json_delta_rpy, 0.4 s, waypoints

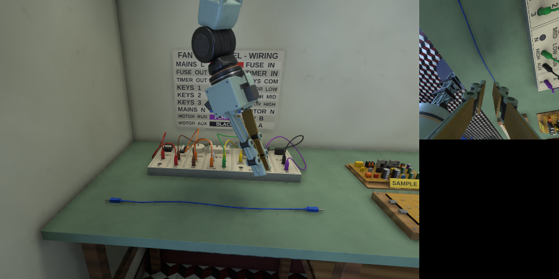R 268 -551 131, -40 20 -89, -49 -87 2, 20. Base. Camera 361 2 416, 8 -93 -36, -100 -8 1

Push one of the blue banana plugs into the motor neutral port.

{"arm": {"position": {"x": -53.0, "y": 13.5, "z": -31.2}, "rotation": {"roll": 9.4, "pitch": 18.6, "yaw": 19.0}}, "base": {"forward": -0.1, "left": 0.0, "turn_left": 0.0}}
